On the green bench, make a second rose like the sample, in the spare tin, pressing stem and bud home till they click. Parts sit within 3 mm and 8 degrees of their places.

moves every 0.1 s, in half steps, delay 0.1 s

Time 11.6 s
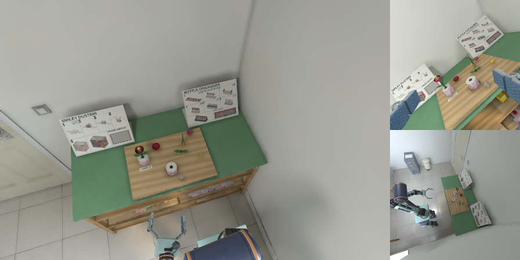C558 R465791313495523597595533497138e534723218

hold
R496482499505498503500
R487452498514494509500
R480424494521492514500
R478406490526492515500
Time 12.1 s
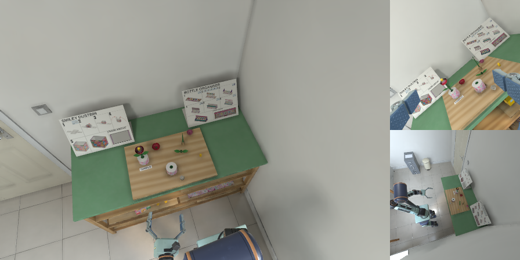C558 R464784313492516598593537502138e536724217

R477396486526492515500
R478390482528492515500e530514488
R481392479525494513500
R481394477525496511500
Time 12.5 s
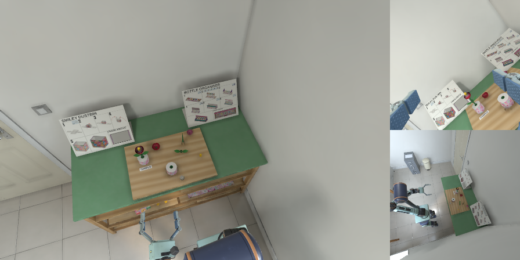C558 R459764310486499599589544513138e543727214

R483392475525496511500
R484392473523496512500
R486392472522498510500
R488392470522498508500
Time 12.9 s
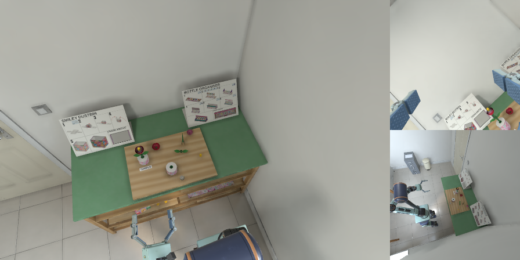C558 R455738304484480597584549524138e547729213

R487394468520498508500
R492396469518500509500
R492394469518500509500
R494396469518500507500e496496503
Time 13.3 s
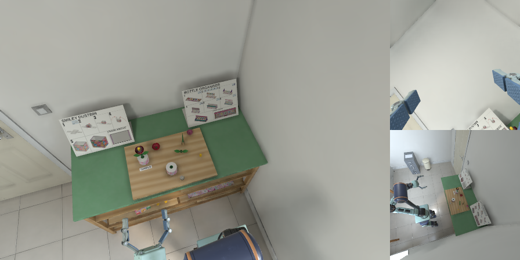C558 R453715297485466593581550531138e548730212

R495394466516500507500
R497396466516500507500
R499396465515502505500
R501398467513502503500
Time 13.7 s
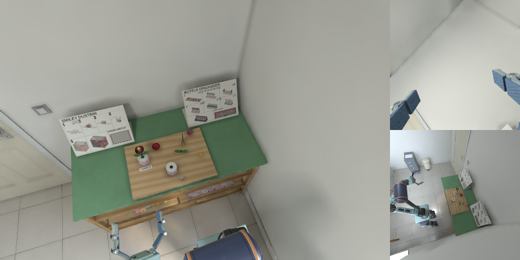C558 R452692290487456589579550536138e547728213

R506394468511500504500
R508398470511500504500
R512396469511500504500
R516400470509500502500
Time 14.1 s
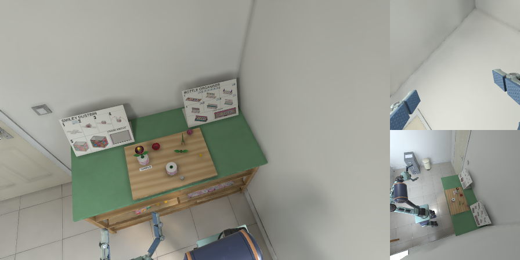C558 R453669283489449585578549539138e546726215

R523400471506500501500
R529398472
R536402476
R543406481500498498500
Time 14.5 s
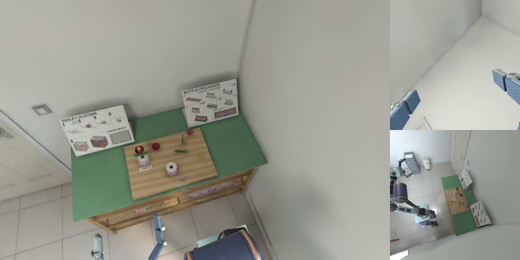C558 R458646277490447584577549540138e545721220

R554410485497496496500
R564420491495496497500
R575430499491496496500
R581442508489494494500
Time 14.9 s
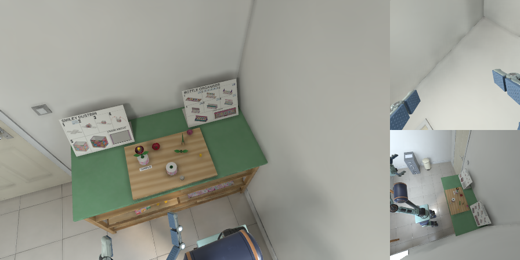C558 R471628274486451586578549540138e549715227

R591456518484494493500
R597472527482496491500
R599486533482496491500
R596498540480496494500
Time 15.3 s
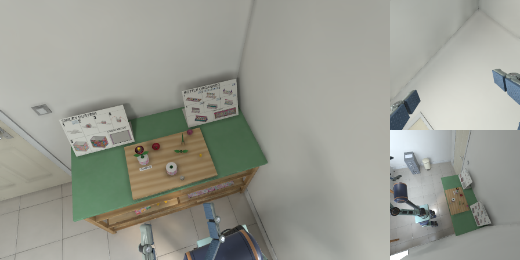C558 R489619277480462590579549538138e559710237

R593508546478496494500
R590518553478498492500
R588524562480500492500
R581528567480502494500
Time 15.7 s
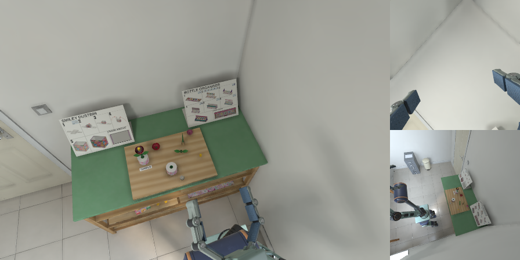C558 R512621289474480595581549532138e571709245

R572532571483504495500e543508520
R565534577483506495500
R560534582483508495500
R552534587485508495500
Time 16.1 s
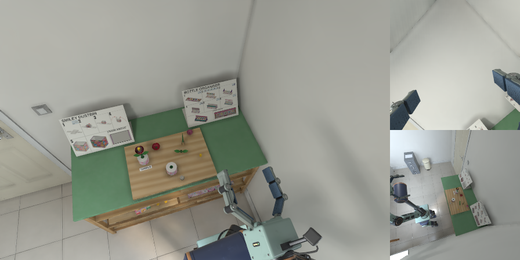C558 R528628305476493597583550524138e582711251

R543536591487510495500
R537536592489512496500
R531536594491512496500
R526538597491512496500
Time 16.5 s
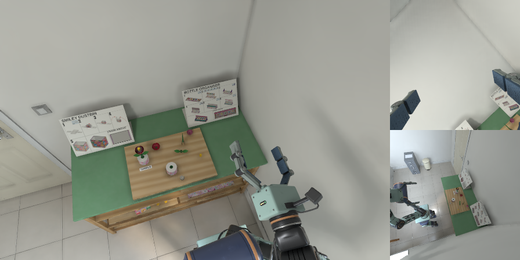C558 R538636326483503598586548513138e589712256

R522536598491512498500
R516536601493514497500
R512536598495514497500
R508538598495514497500
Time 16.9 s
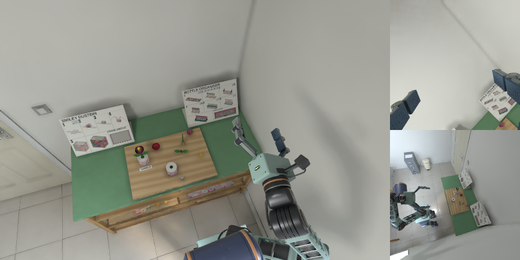C558 R543645348492510599588547502138e592713260

R506538599495514497500
R503538597497514496500
R502540598497514496500
R499542596497512496500
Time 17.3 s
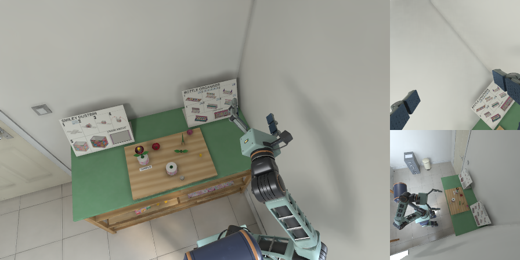C558 R544654370503513599589544492138e589710264

R498544598497512496500
R499546596499512496500
R497548595499512496500
R497550595499512496500
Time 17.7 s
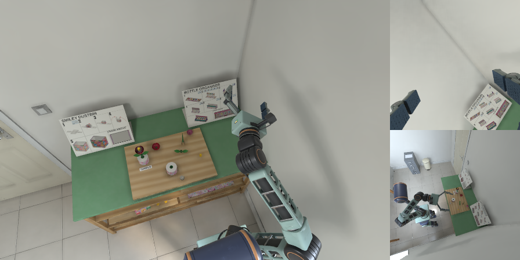C558 R544664391512516598589541483138e583706268

R495552595499510496500
R494556593499508496500e454478534
R498556588499508496500
R498558588497508496500
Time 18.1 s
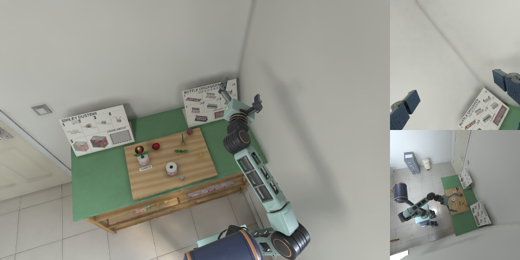C558 R544676412520517597589539475138e573701274

R496562589497508496500
R495564587500506498500
R499566584500504498500
R501568584497504496500
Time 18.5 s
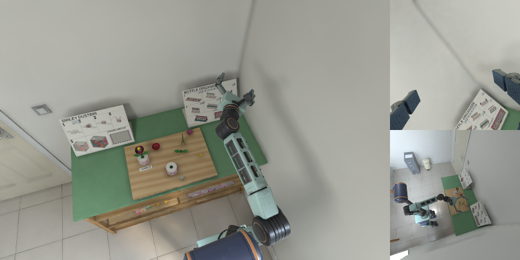C558 R544691431525518595588536469138e557697282

R500568580497504496500
R500570580497502496500
R502564569
R503554555498500498500
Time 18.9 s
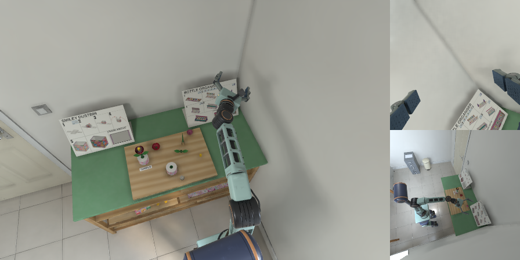C558 R545706448528520594588533466138e538697294

R503534534
hold
hold
R500500498
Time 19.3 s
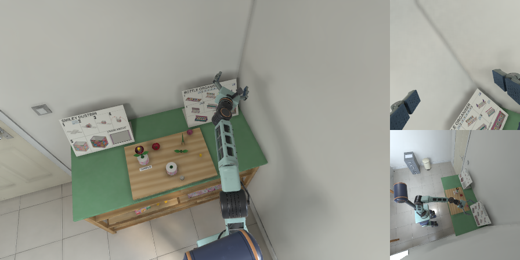C558 R546712454529521594588532466138e530699301

hold
hold
hold
hold
R495510503498500498500
